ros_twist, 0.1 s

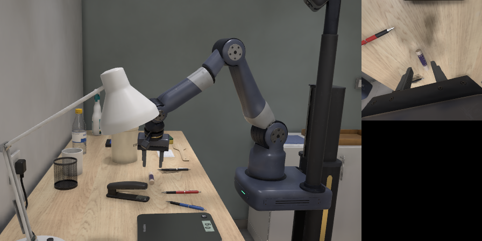R 518 38 962, 0 -32 -95, 100 -8 3, 49. Camera 583 1259 1365, -13 -97 -19, -99 13 4

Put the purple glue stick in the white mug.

twist: {linear: {x: 0.024, y: 0.015, z: -0.101}, angular: {x: -0.10, y: 0.03, z: 0.24}}
gripper: {position: 0.049}
